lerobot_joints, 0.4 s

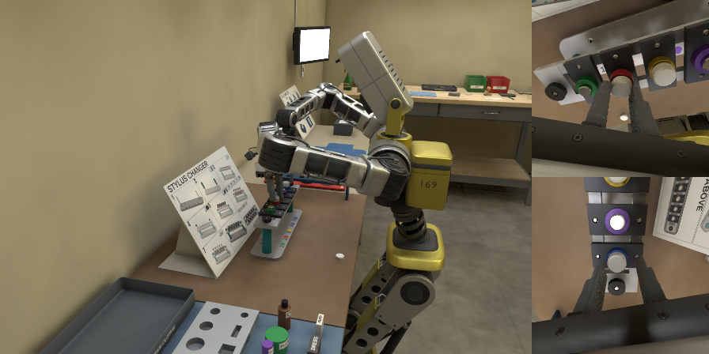R joints 115 28 -104 107 110 -81 -29, 391 -72 171, 0 1 -100, 97 24 0, 37. L joints 107 26 -99 101 -68 93 44, 382 81 162, -15 9 -98, -49 -87 0, 24. Torso joints 402. Base. Camera 63 1332 707, 26 -90 -35, -96 -27 0
{"right_j1.pos": 114.5, "right_j2.pos": 28.2, "right_j3.pos": -104.3, "right_j4.pos": 107.4, "right_j5.pos": 110.0, "right_j6.pos": -81.3, "right_j7.pos": -29.1, "right_grip.pos": 33, "left_j1.pos": 107.2, "left_j2.pos": 25.7, "left_j3.pos": -99.2, "left_j4.pos": 101.2, "left_j5.pos": -68.0, "left_j6.pos": 92.8, "left_j7.pos": 44.0, "left_grip.pos": 22, "t1.pos": 401.6, "forward.pos": 0.0, "left.pos": 0.0, "turn_left.pos": 0.0}

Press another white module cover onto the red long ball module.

{"right_j1.pos": 110.3, "right_j2.pos": 29.0, "right_j3.pos": -105.3, "right_j4.pos": 90.5, "right_j5.pos": 111.2, "right_j6.pos": -78.9, "right_j7.pos": -31.7, "right_grip.pos": 37, "left_j1.pos": 107.2, "left_j2.pos": 25.6, "left_j3.pos": -99.2, "left_j4.pos": 101.1, "left_j5.pos": -68.0, "left_j6.pos": 92.8, "left_j7.pos": 43.9, "left_grip.pos": 0, "t1.pos": 402.4, "forward.pos": -0.2, "left.pos": 0.0, "turn_left.pos": 0.0}
